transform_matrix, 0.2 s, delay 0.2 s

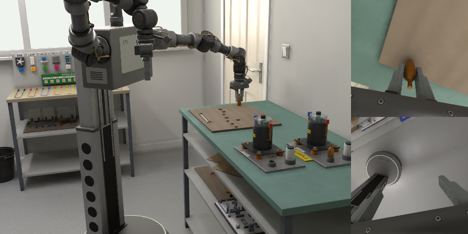R 389 -301 392, 0 0 -100, 50 -87 0, 110. L 412 755 51, 0 0 -100, -63 -77 0, 22. Base. Camera 1192 -1634 666, -44 85 -28, 89 45 -3
right matrix: 0.867 0.497 0.002 0.389 0.497 -0.867 -0.001 -0.301 0.001 0.002 -1.000 0.392; gripper: 0.110
left matrix: 0.773 -0.635 0.000 0.412 -0.635 -0.773 0.000 0.755 0.000 0.000 -1.000 0.051; gripper: 0.022
base: 0.000 0.000 0.000

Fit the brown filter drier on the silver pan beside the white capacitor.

right matrix: 0.867 0.498 0.002 0.389 0.498 -0.867 -0.001 -0.301 0.001 0.002 -1.000 0.392
left matrix: 0.772 -0.635 0.001 0.413 -0.635 -0.772 0.000 0.755 0.001 -0.001 -1.000 0.052; gripper: 0.016
